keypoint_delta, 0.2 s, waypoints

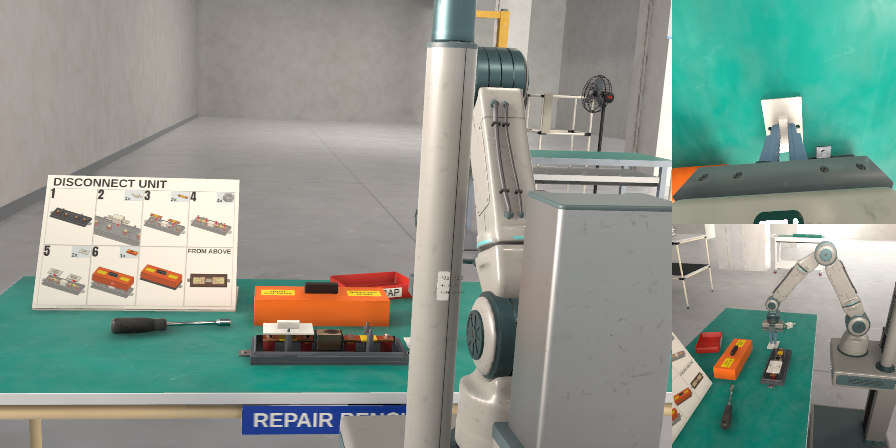R 199 466 1384, 0 100 0, 9 0 -100, 11. Base. Camera 1339, 1 18 98, 100 -4 0

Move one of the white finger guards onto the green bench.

R500503500501500489499500511 B500500500
